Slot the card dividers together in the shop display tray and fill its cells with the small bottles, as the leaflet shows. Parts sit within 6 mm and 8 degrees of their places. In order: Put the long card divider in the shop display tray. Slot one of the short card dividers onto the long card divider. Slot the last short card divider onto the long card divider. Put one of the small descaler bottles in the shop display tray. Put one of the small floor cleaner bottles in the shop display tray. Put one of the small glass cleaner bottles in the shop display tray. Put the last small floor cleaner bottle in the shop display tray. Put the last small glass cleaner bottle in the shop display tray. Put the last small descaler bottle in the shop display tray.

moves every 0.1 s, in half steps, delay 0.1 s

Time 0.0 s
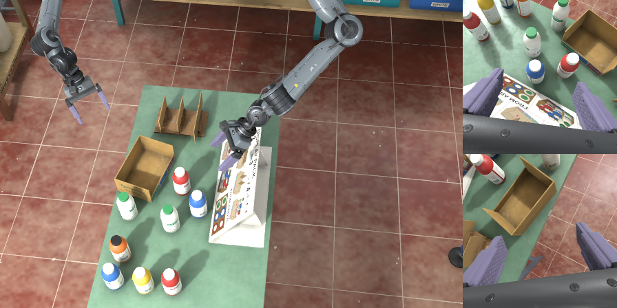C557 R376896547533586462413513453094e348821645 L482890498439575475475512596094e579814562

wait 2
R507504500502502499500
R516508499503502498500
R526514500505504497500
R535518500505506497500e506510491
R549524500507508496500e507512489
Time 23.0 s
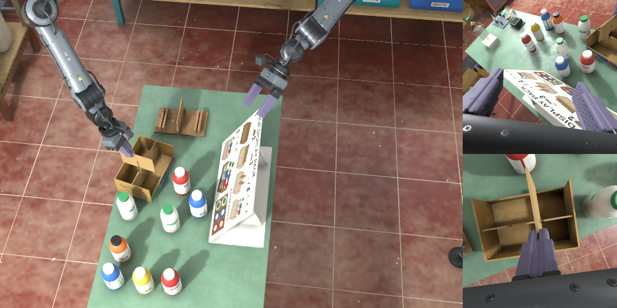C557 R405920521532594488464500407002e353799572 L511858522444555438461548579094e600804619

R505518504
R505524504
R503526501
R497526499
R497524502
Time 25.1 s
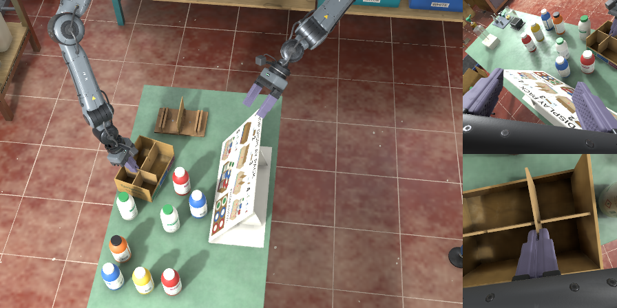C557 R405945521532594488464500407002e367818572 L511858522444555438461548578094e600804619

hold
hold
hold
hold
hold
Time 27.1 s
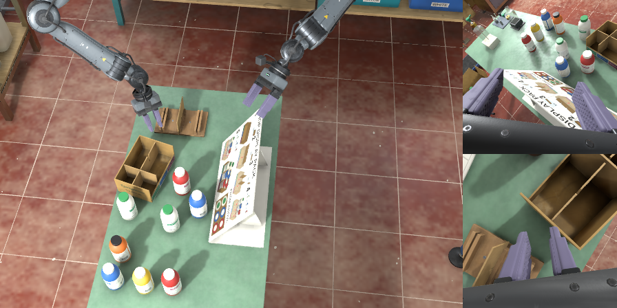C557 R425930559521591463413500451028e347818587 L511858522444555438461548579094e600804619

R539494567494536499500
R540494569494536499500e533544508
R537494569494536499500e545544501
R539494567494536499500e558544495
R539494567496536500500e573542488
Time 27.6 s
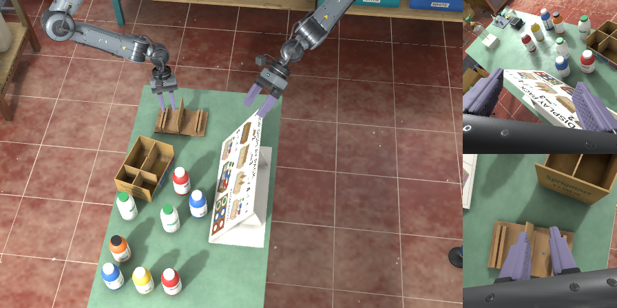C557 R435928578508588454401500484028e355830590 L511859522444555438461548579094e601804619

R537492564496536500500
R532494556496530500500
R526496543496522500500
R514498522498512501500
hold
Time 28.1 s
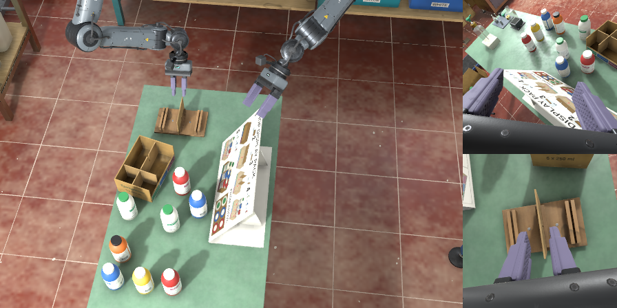C557 R444927593495587450401500511028e374839587 L511858522444555438461548579094e600804619

R497500499
R500500500500500500500
R502502499
R499520491
R498540482
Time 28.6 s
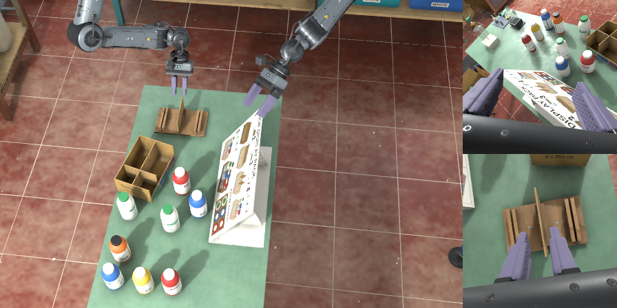C557 R444927594494587450401500512028e375840587 L511858522444555438461548579094e600804619

R497558488
R500568496
R501554502
R500530500
R500512500
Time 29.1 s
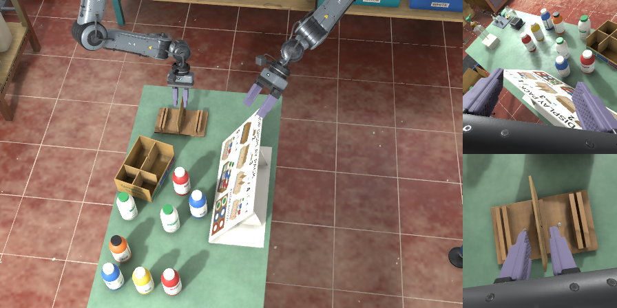C557 R444942591494587450401500512028e376845594 L511858522444555438461548579094e600804619

hold
hold
hold
R499500498500500500472
hold
hold
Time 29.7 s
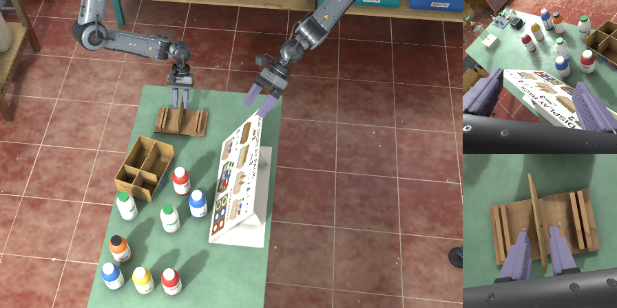C557 R444943591494587450401500512028e376846595 L511858522444555438461548578094e600804619

hold
hold
hold
hold
hold
R500476500
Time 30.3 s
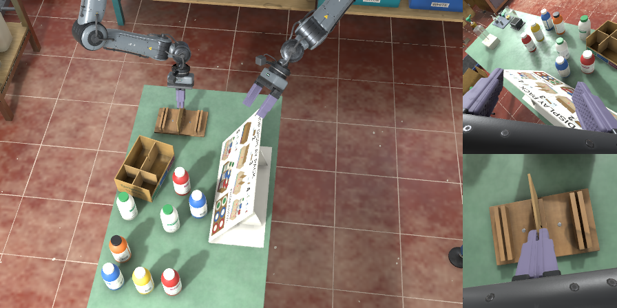C557 R444943591494587450401500512002e376846595 L511858522444555438461548579094e600804619

R499450498
R495440491500492500500
R488440484500482500500
R480448472500472500500
R475458464500466500500e449446470
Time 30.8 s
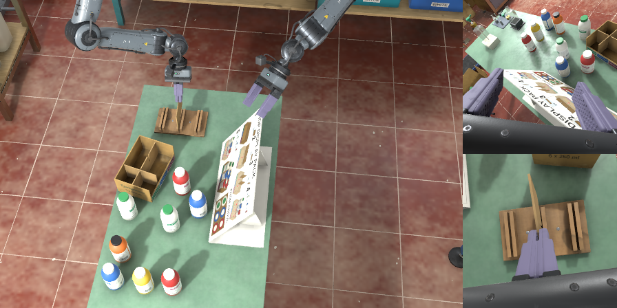C557 R442931589498587450400500505002e372839588 L511858522444555438461548578094e601804619

R471468457500464500500e442444482
R468476452500464500500e435442490
R468480447500464500500e428448509
R468482447500464500500e422456527
R466484448500462500500e431456529
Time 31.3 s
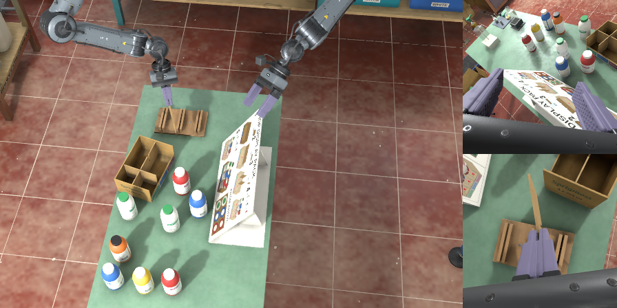C557 R435922577514587452404500471002e355824584 L511858522444555438461548578094e601804619

R466486445499462498500e447450514
R467490443499464498500e459452506
R467496443500464500500e465462512
R466498441503464501500e473466510
R467500443502464499500e483464496
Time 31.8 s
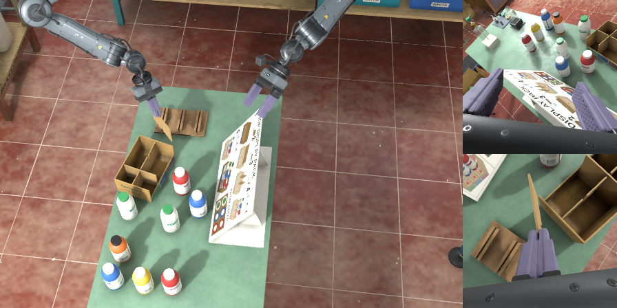C557 R425919562530586460420500440002e341812589 L511858522444555438461548579094e601804619

R466500441500464500500
R467500443500462500500
R469498442500462500500
R472500442500464500500
R475500447500468500500
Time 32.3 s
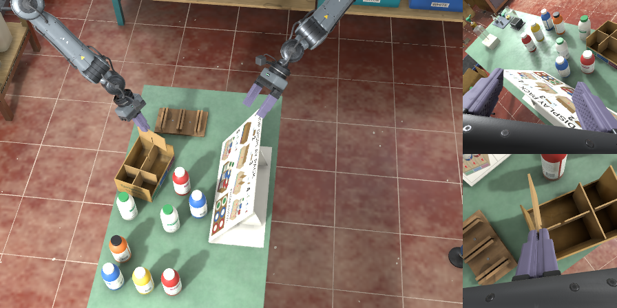C557 R417919547541587472443500418002e339803586 L511858522444555438461548578094e601804619

R478500457500474500500
R485500476501486502500
hold
R500502500500500500500
hold
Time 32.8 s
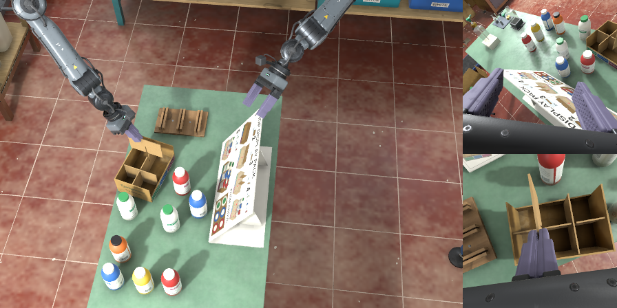C557 R412919536546587482463500407002e342801582 L511858522444555438461548578094e601804619

R500500500
hold
R503508501
R504520500
R503528498
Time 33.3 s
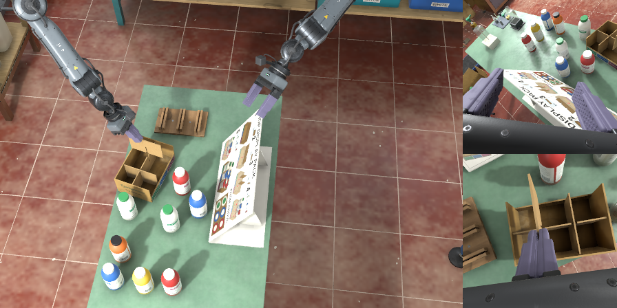C557 R412920537546587482463500407002e342802582 L511858522444555438461548579094e601804619

R502532499
R498540501
R497546502
R496546500
R497544502
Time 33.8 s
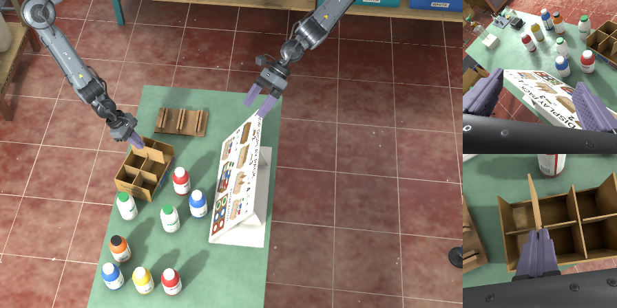C557 R412931537547587482463500407002e347808581 L511858522444555438461548578094e601804619

R498542501
R500540500
R500534500
R502530499
R500522500
